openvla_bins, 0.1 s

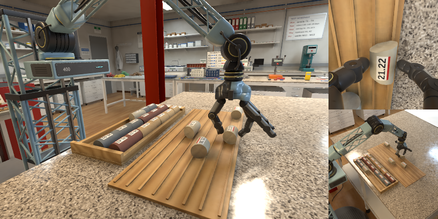R 239 72 650, 5 97 25, 90 7 -43, 47, tips 0 -36 175, 30 124 157, 0 34 178, -30 124 157. Base. Camera 301, -3 -96 -27

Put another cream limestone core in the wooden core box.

128 128 128 128 128 128 78 128 128 128 128 128 128 128 127 128 128 128 128 128 128 128
